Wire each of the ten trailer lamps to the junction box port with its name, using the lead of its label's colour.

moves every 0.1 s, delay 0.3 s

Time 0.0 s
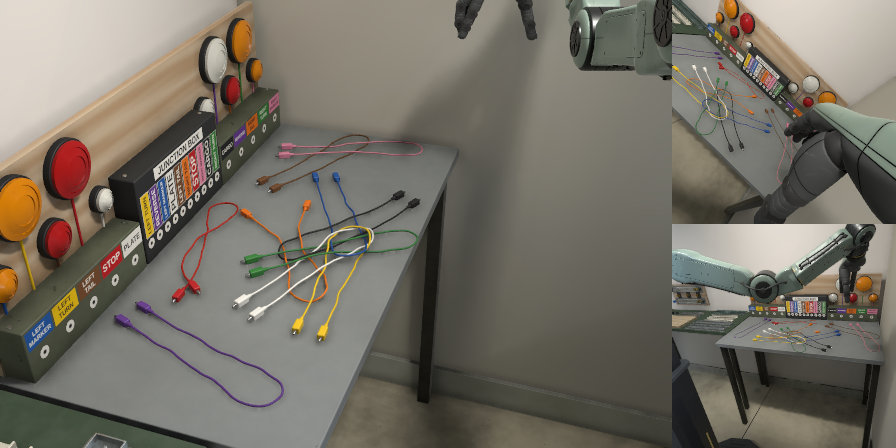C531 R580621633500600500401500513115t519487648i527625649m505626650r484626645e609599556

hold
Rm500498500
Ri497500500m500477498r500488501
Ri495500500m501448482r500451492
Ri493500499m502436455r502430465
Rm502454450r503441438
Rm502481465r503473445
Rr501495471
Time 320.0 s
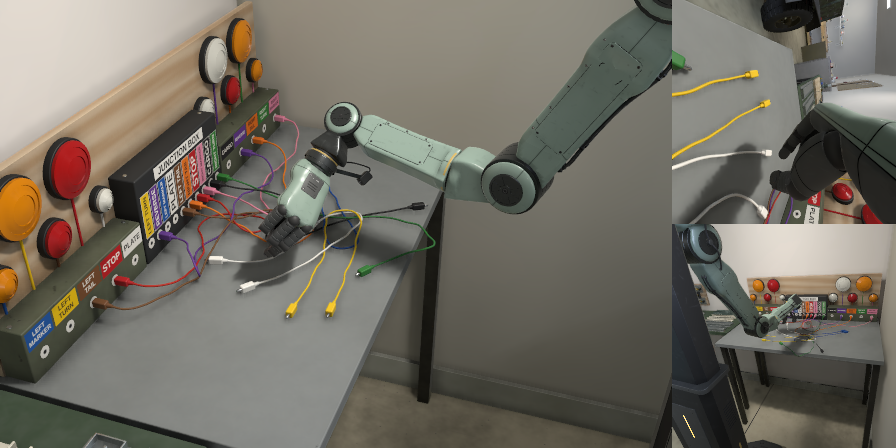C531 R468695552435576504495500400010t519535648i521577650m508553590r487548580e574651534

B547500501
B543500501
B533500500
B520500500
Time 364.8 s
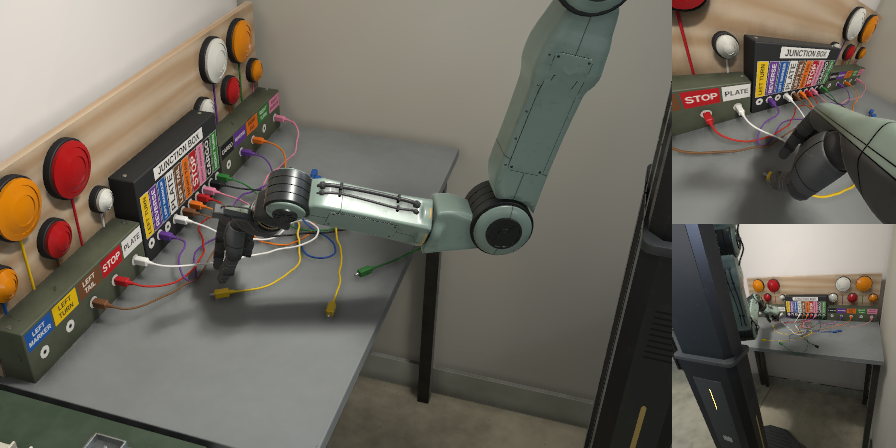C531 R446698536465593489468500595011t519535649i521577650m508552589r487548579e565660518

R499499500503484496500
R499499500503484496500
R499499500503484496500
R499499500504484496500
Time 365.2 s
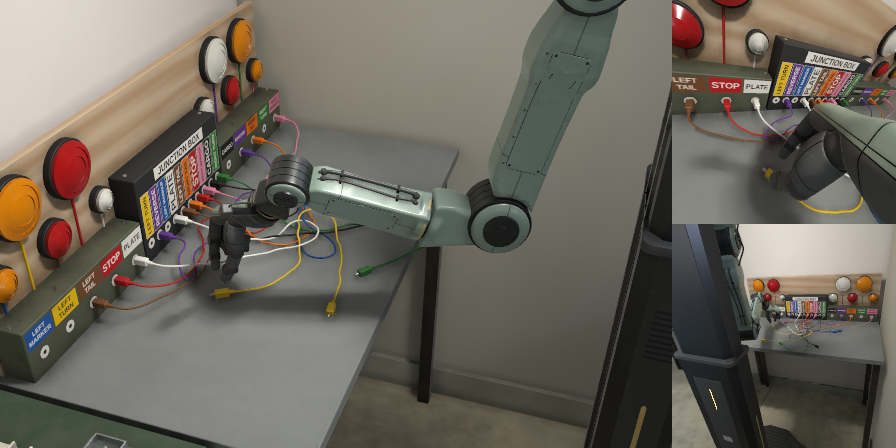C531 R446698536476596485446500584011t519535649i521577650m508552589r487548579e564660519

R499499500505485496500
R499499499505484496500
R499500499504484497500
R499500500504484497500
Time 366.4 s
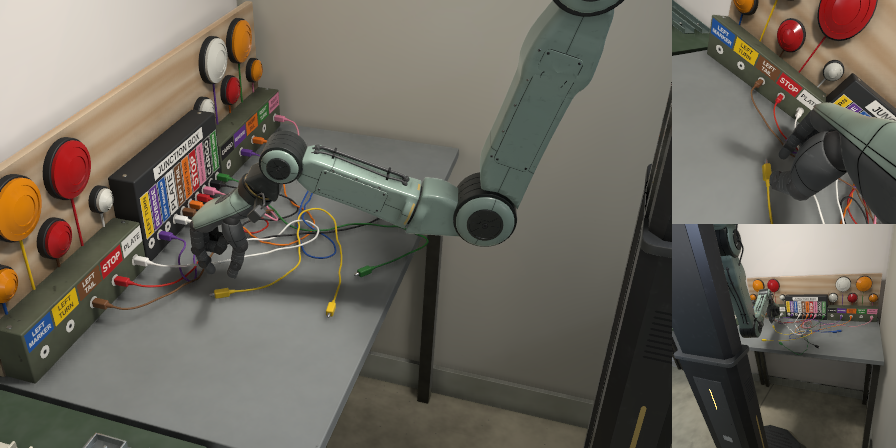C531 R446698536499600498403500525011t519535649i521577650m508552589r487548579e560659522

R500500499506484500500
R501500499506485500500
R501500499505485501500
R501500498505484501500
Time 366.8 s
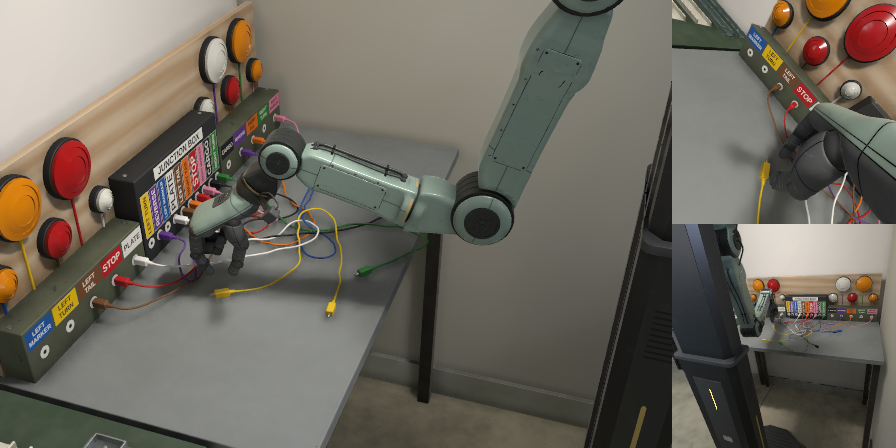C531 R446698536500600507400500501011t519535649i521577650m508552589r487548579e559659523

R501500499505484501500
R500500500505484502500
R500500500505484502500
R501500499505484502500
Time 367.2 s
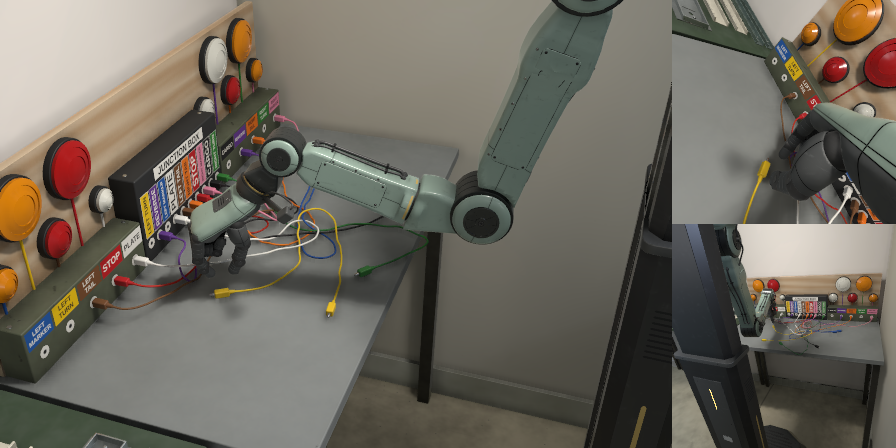C531 R446698536496599515403500477011t519535649i521577650m508552589r487548579e559659524

R502500499505484503500
R502500499505484503500
R501500500505484503500
R501501500504484503500
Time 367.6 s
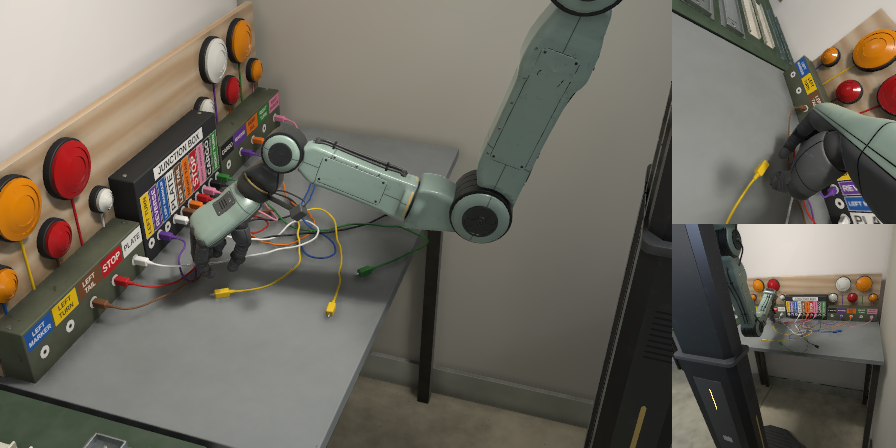C531 R446698536489597521411500454011t519535649i521577650m508552589r487548579e559659524

R501501500504485504500
R502500500504485504500
R502500500503484504500
R502501500503484504500
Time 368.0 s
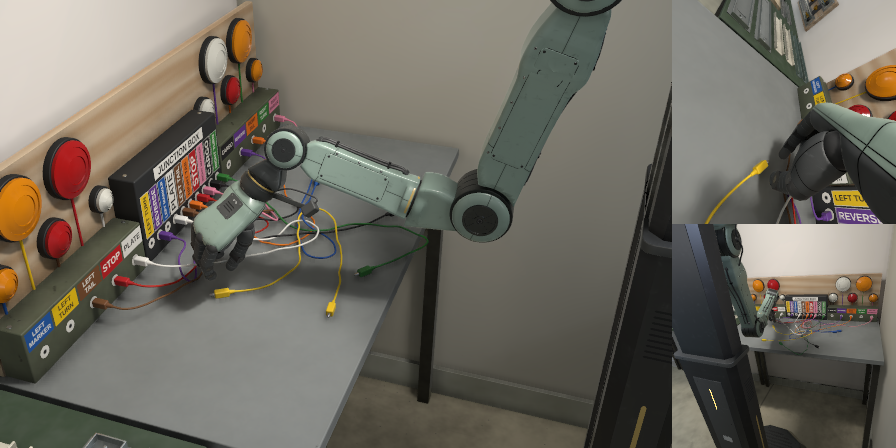C531 R446698536478595524425500433011t519535649i521577650m508552589r487548579e560659525

R501501501503484504500
R501501501503484505500
R501500501503484505500
R502500501502484505500
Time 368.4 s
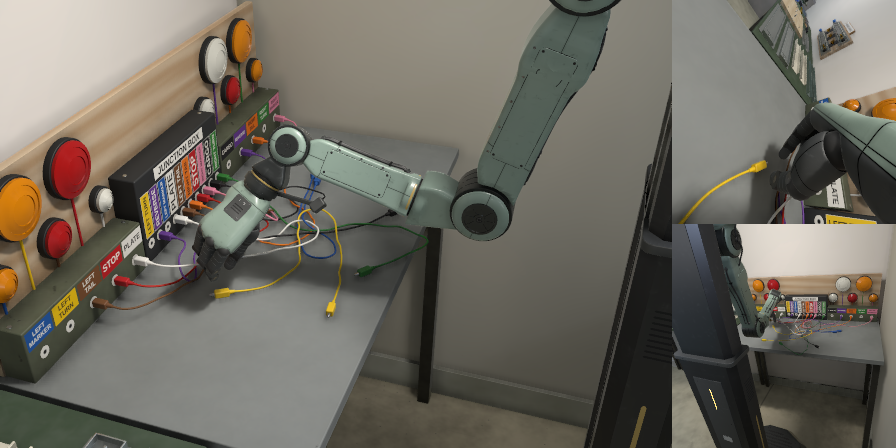C531 R446698536466591523444500417011t519535649i521577650m508552589r487548579e560659526

R502500501501484505500
R501501501501484505500
R501501501501484505500
R501501501501484505500
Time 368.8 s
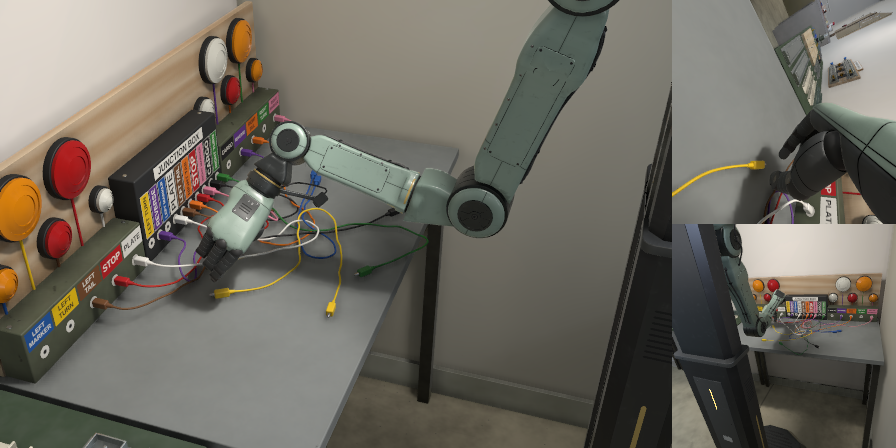C531 R446698536454587517466500406011t519535649i521577650m508552589r487548579e559658528

R501501502501484505500
R501500502500484506500
R501501502500485506500
R500501502500486504500
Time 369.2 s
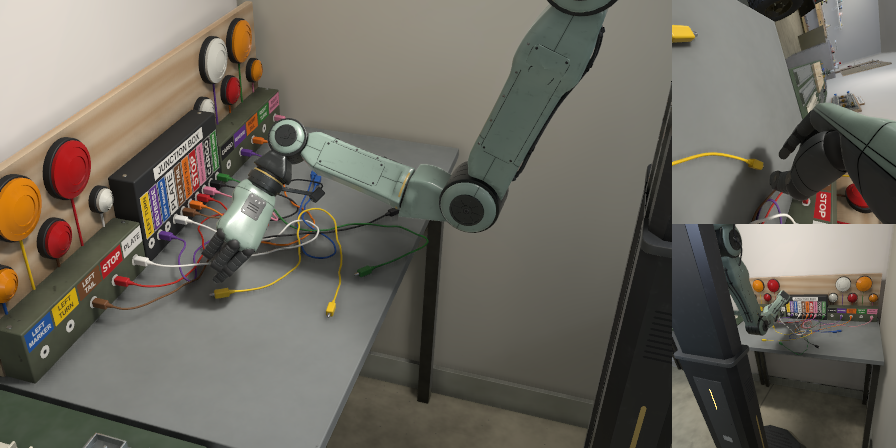C531 R446698536444583506490500401011t519535649i521577650m508552589r487548579e557658530

R500501501499488503500
R500500501499492503500
R500500501500495502500
R501500500
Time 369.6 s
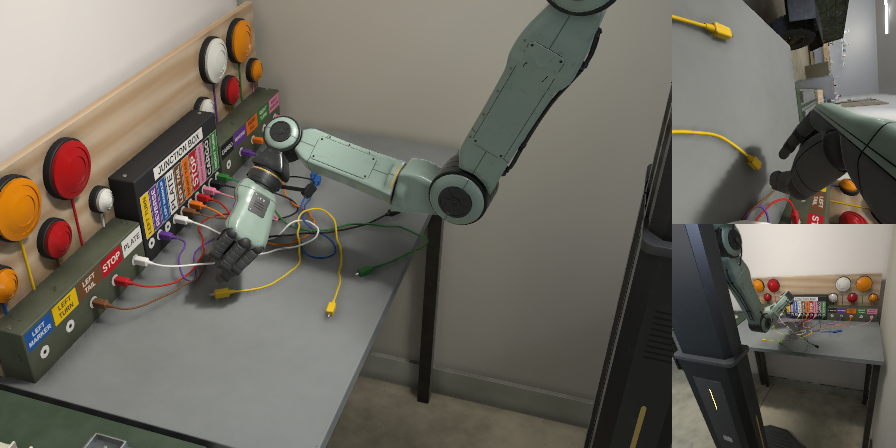C531 R446698536438578493512500401011t519535649i521577650m508552589r487548579e553656534

R501500500500499500500
R500500500
hold
R500501500
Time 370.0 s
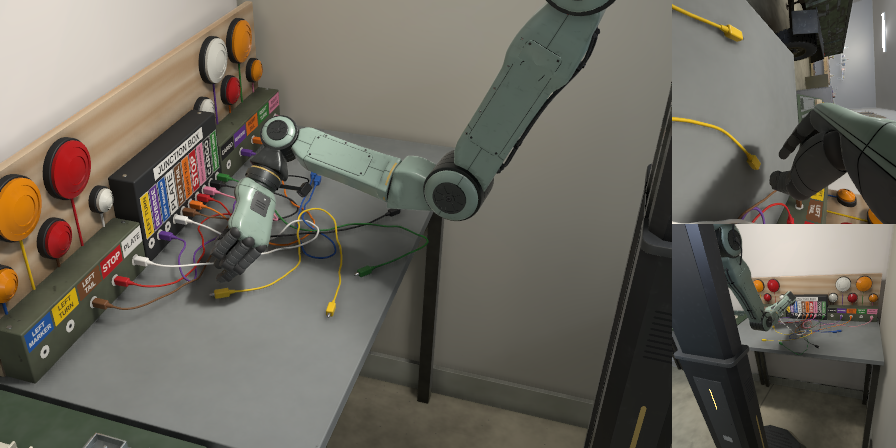C531 R447698536437576488519500402011t519535649i521577650m508552589r487548579e551655535

R501505500500499500500
R501510501500497500500
R501516502500496499500
R501520502500496499500
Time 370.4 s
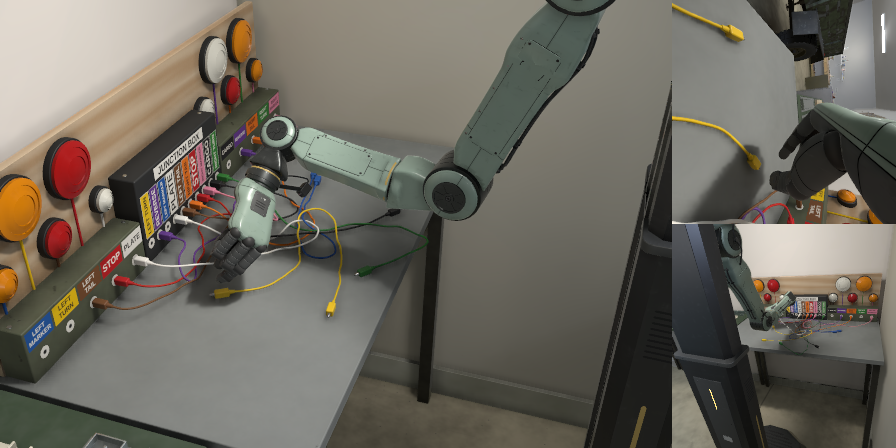C531 R447698536437576488519500402011t519535649i521577650m508552589r487548579e551655535

R501518502500497500500
R501513501
R501508500
R500505500
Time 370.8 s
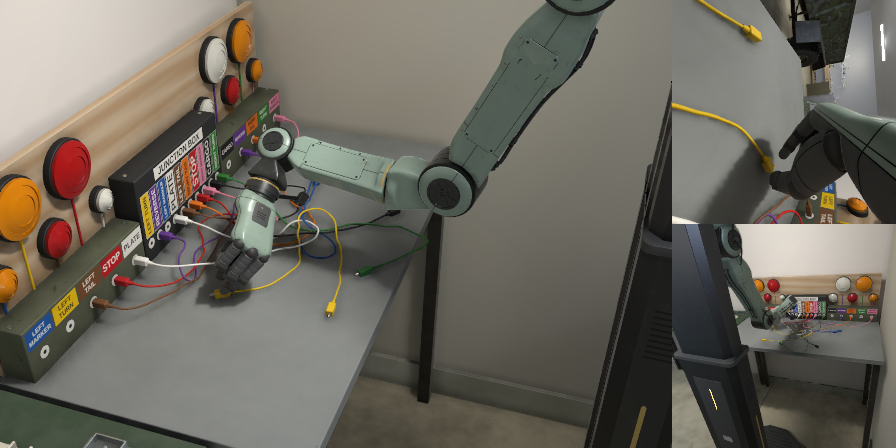C531 R447706536438577484525500403011t519535649i521577650m508552589r487548579e548654537

hold
hold
R500500500t500502500i500499500
Rt500505500i500496500
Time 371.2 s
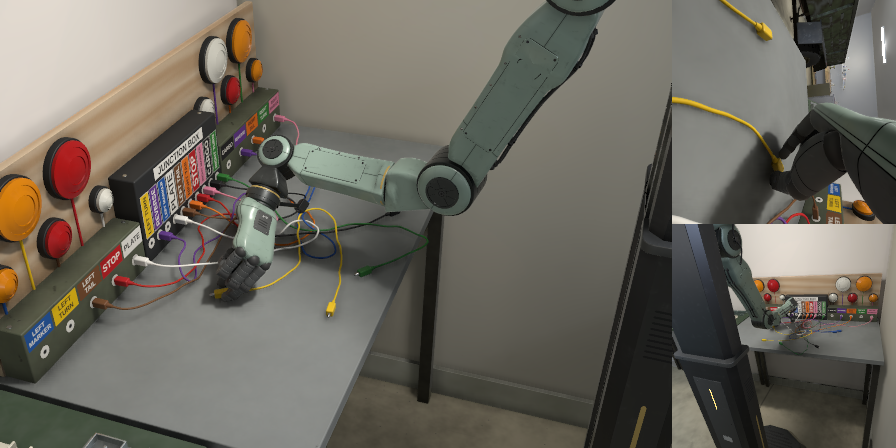C531 R447709537438577484526500403011t519535649i521577650m508552589r487548579e548653537

Rt500505500
Rt500505500i500496500
Rt500505500i500496500
Rt500504500i501496500
Rt500501500i500499500
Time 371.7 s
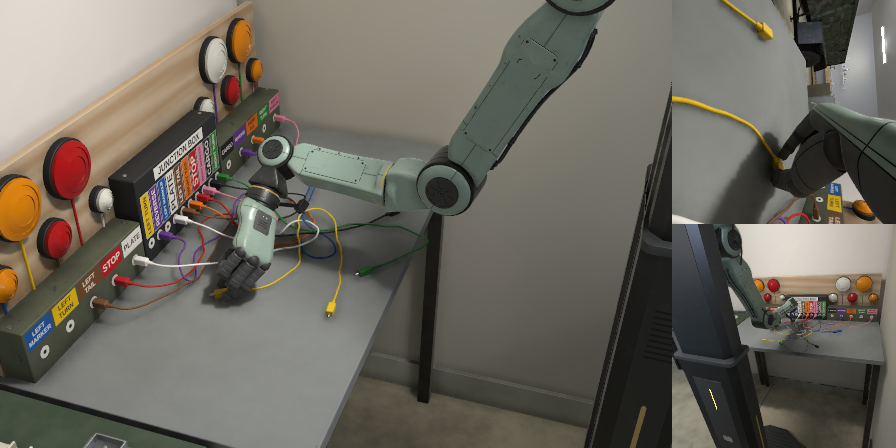C531 R447709537438577484525500403005t519539649i521574650m508552589r487548579e548653537

Rt501507498i501493498m500500499r500500499
Rt501513495i502487495m500500496r500500496
Rt502517494i503483494
Rm500500496r500500496
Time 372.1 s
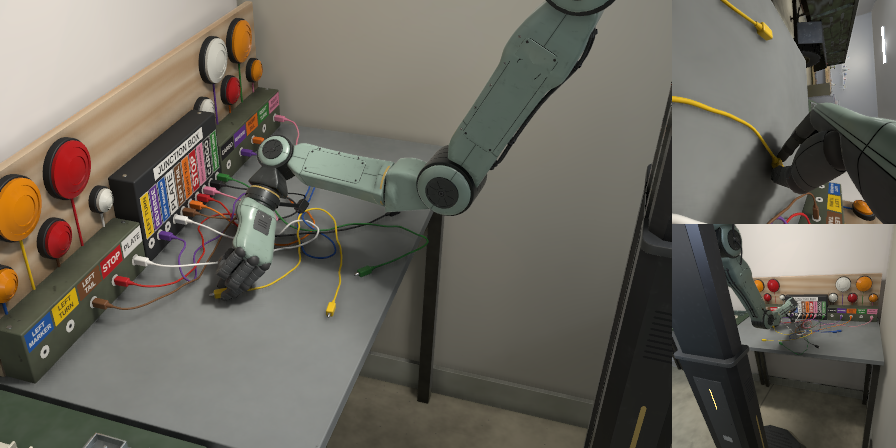C531 R447709537438577484525500403002t519541649i521572651m508552589r487548579e548653537

R500501500t502517494i503483494m500500496r500500497
Rm500500496r500500497
Rm500500496r500501497
hold
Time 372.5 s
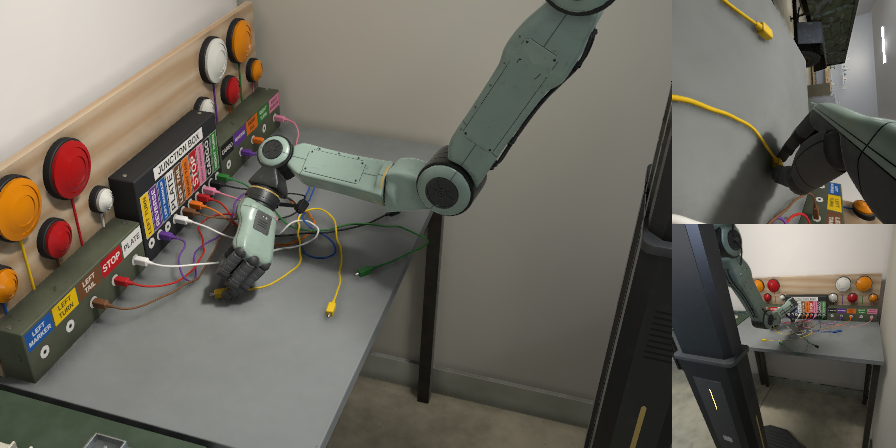C531 R447709537438577484525500403000t519543648i522570650m508553585r487549575e548653537

R500498500m500500496r500501497
R500493500
R500487500t503516495m500500497r500501497
R500484500m500501498
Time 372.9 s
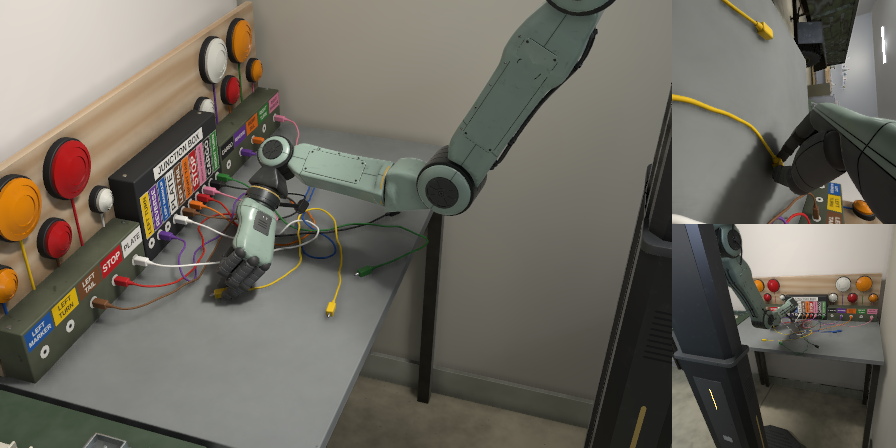C531 R447709537438577484525500403000t519543648i522570650m508553580r487549571e548653537

R500486500
R500491500m500501499r500501499
R500496500
hold
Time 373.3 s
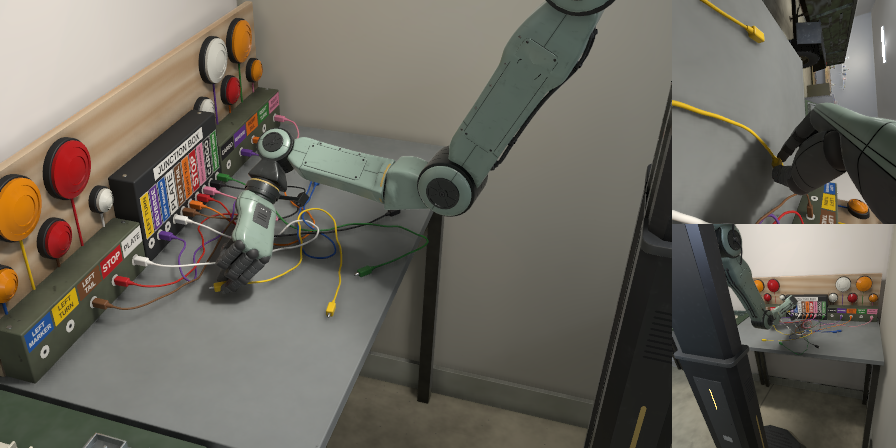C531 R447705537438577484525500403000t519543648i522570650m508553577r487550568e548654537

hold
R497498502500501500500
R493496505500504500500
R487494511500508500500
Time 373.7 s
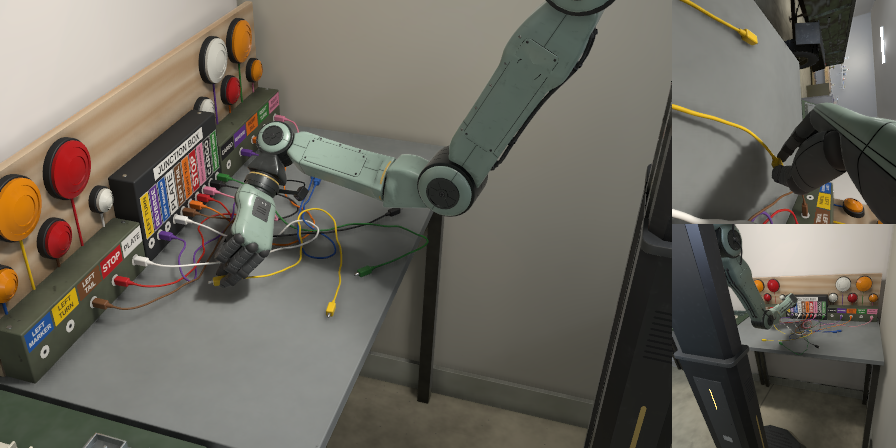C531 R447702537438577484525500403000t519543648i522570650m508554576r487551567e548654537

R482492515500511500500
R476489519500514500500
R473488522500516500500
R473489523500517500500
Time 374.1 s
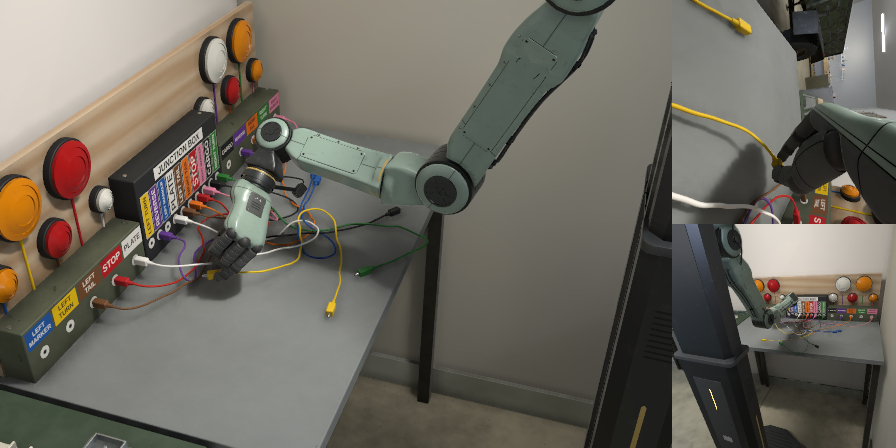C531 R443700540437577489517500401000t519543648i522570650m508554576r487551567e547653538

R473491521501517501500
R473495519503517501500t503517494
R474498517505516500500
R477503513507514499500
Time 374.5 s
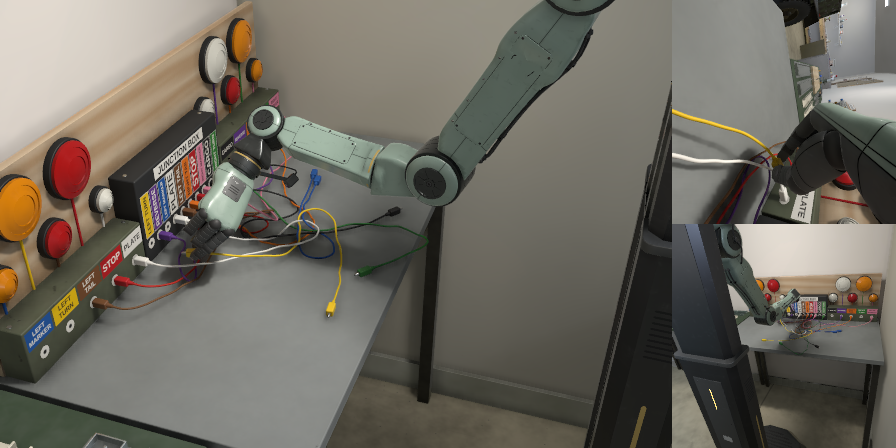C531 R432696551436577504493500400000t519543648i522570650m508554576r487551567e543651540

R481508510508512499500
R485510507506509499500
R489511504504506499500
R492509502
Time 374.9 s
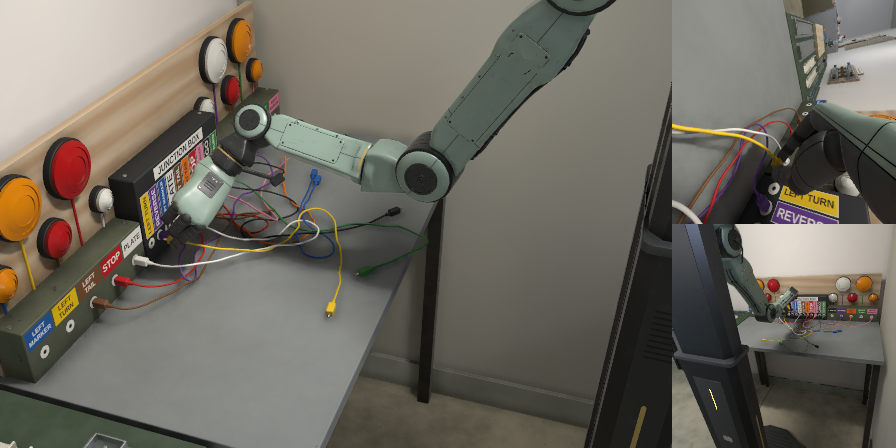C531 R421696559441577524471507404000t519543648i522570650m508554576r487551567e539649540

R495507502
R498504501
R500501500501500500500
hold
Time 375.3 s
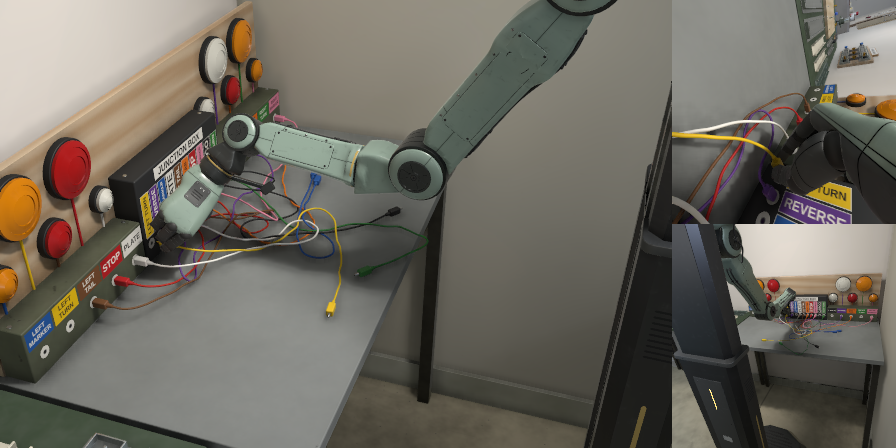C531 R417700562444576532464512407000t519543648i522570650m508554576r487551567e536647540

hold
R498501501500501500500
R495502502
R493501502500501500500
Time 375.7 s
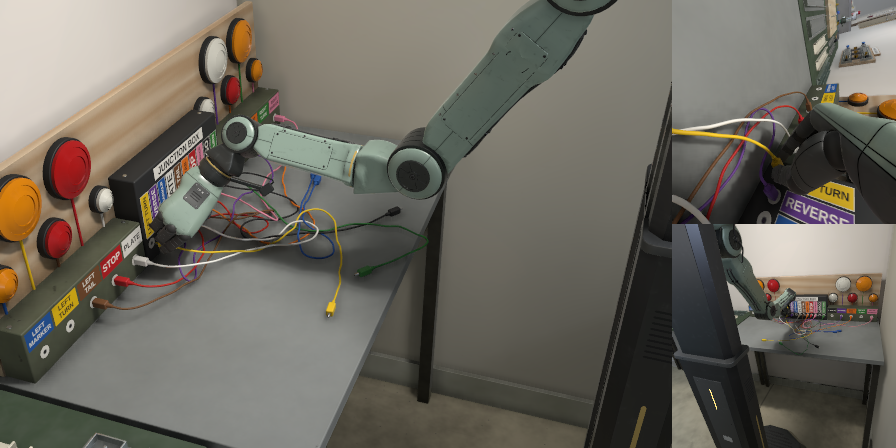C531 R417701562444576533464513408000t519543648i522570650m508554576r487551567e535647540

R493500502t504517495
R495500502500501500500
R496500501
R496501501
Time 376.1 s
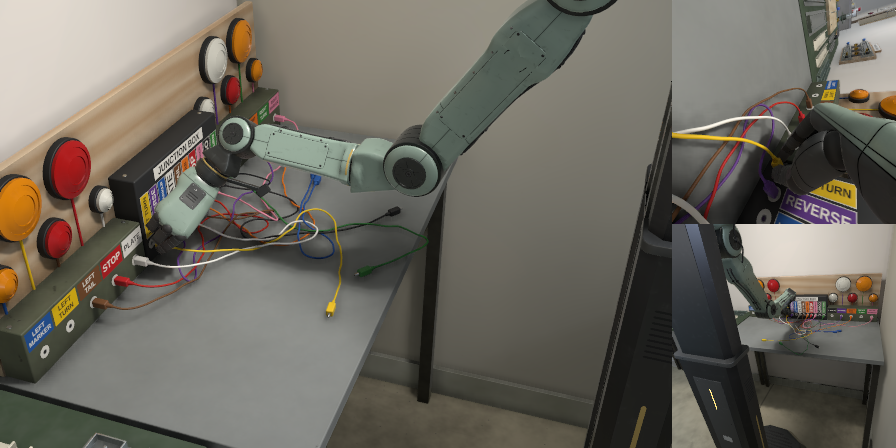C531 R415701563444576533463513408000t519543648i522570650m508554576r487551567e534646540

R495501502
R494501503
R494501503500500501500
hold
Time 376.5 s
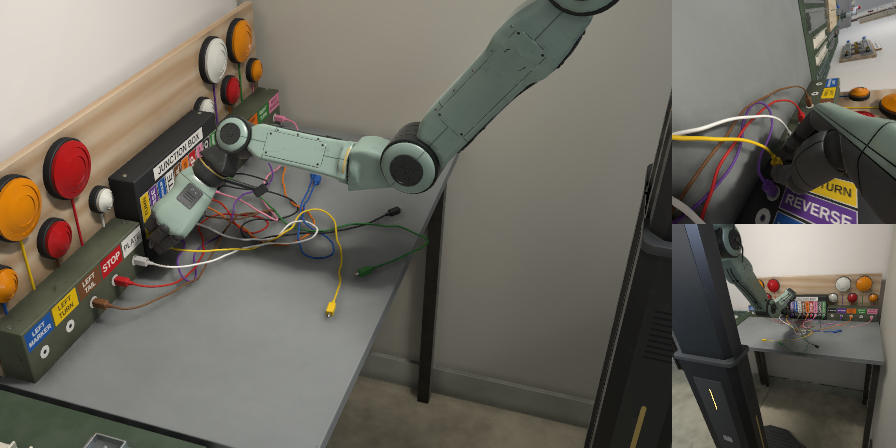C531 R414701563445576534462513408000t521543648i522570650m508554576r487551567e532645541

hold
hold
Rt502521493i503479492
R496501503t501522492i503478491
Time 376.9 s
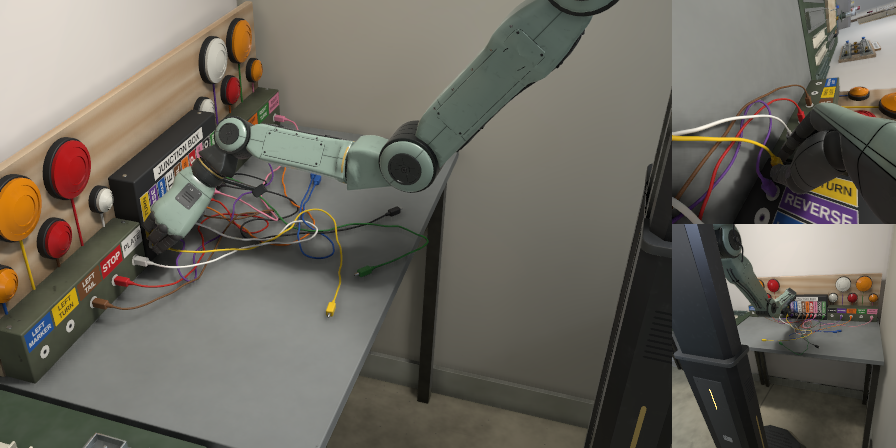C531 R413701563444576533463513408000t522543649i522570650m508554576r487551567e531644541

R495501503
R494501504
R494501504
R493501504
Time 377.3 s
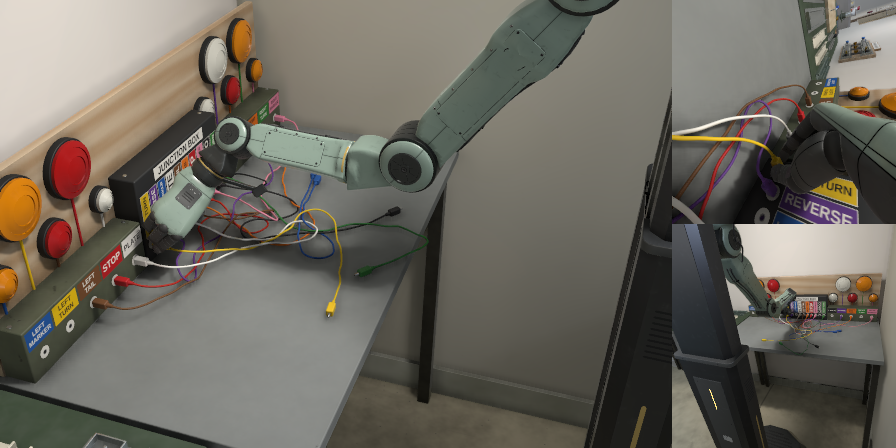C531 R413701563444576533463513408000t521543648i521570650m508554576r487551567e531644541

R493501504
R492501504
R492501505
R492501505
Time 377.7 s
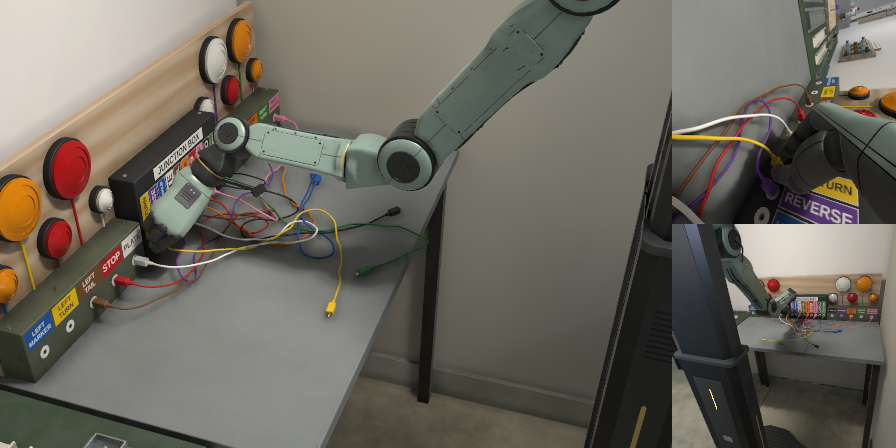C531 R412701563444576533463513408000t521543648i521570650m508554576r487551567e531644541

hold
R492501504
hold
hold
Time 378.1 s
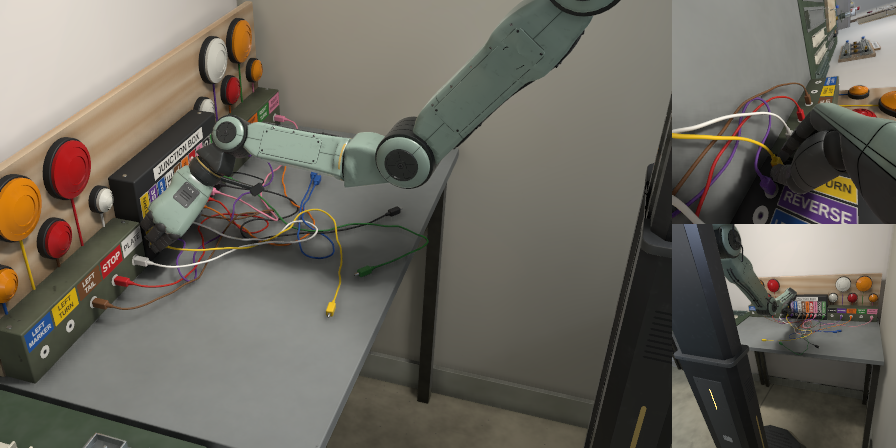C531 R412701564444576533463513408000t521543649i522570649m508554576r487551567e530643542

R494502504501501502500
R495502503501502504500
R494502503501504504500
R493502503501505503500
R492501504500504498500
R490500505498501493500
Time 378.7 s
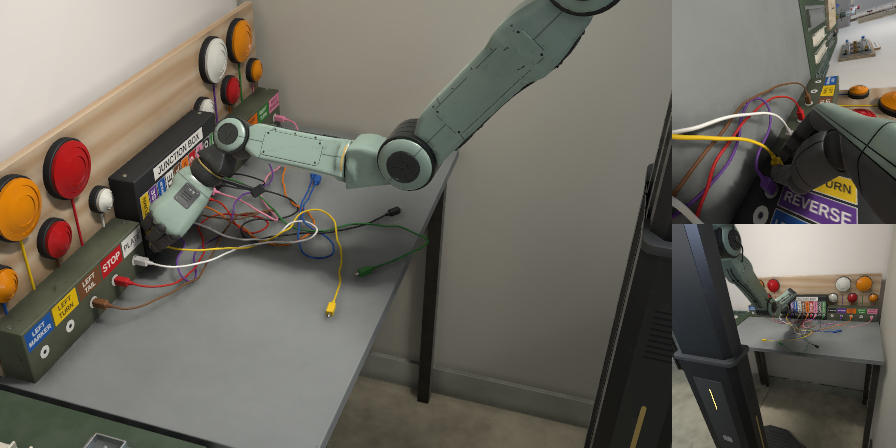C531 R412701564443575534462512408000t521543649i522569649m508554576r487551567e531644541

R490500506498498493500
R491500507499495496500
R493501507500494501500
R494502506501495505500
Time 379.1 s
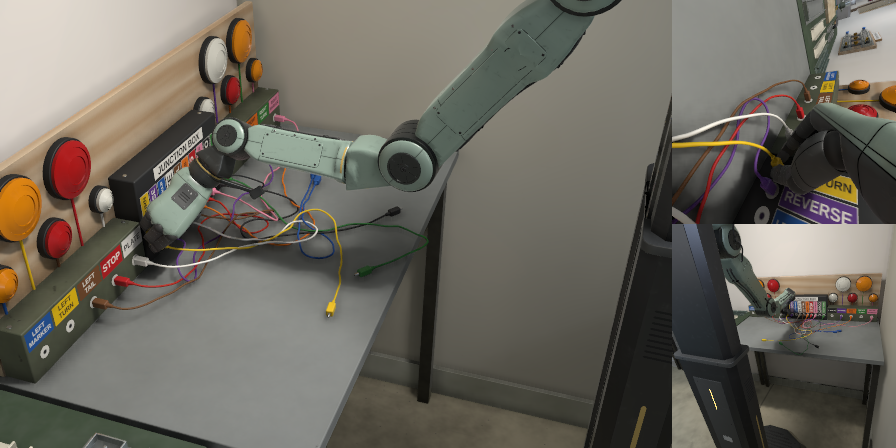C531 R412701563447577535458513410000t521542649i522569649m508554576r487551567e529643541

R493502505502499505500
R492502504501504504500
R492501504
hold
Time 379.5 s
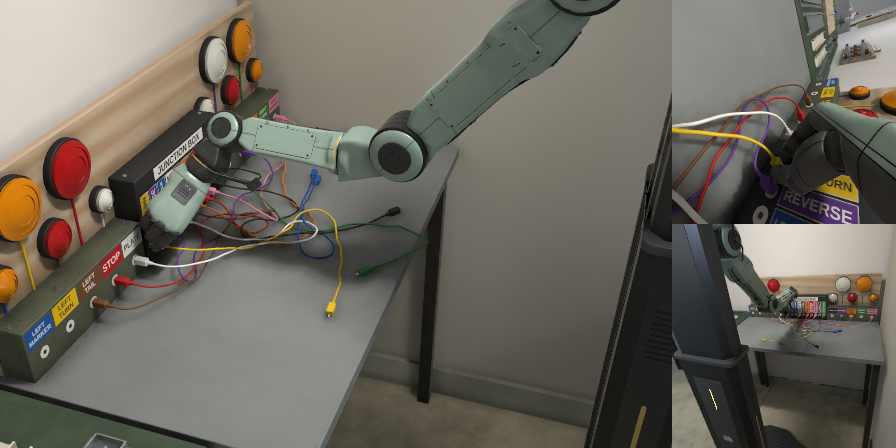C531 R412701564445578530466512407000t522543649i522569649m508554576r487551567e527641543

hold
R498501502501501501500t500521492i503481493
R503501500t500515495i502486496
R502500499t501505499i501495499
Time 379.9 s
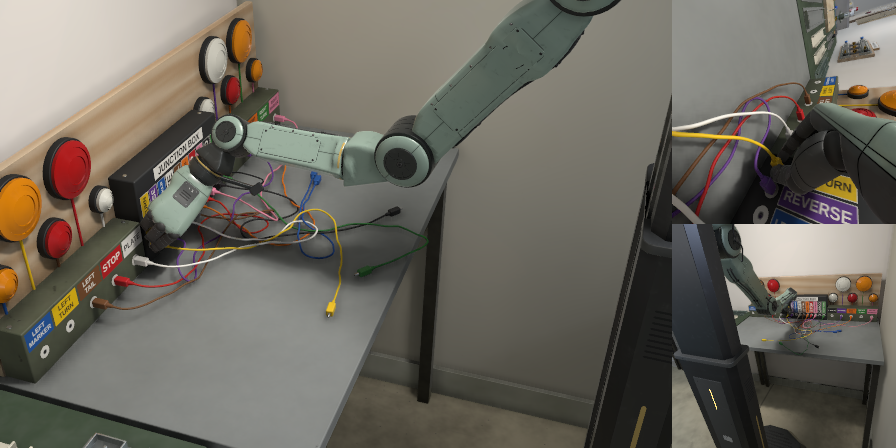C531 R412701564444577532463512408000t521543649i522569649m508554576r487551567e529642542

R502499500t501499500i500499499
R501498500i500500499
R501498500t501499500i500500499
R502495500t501499500
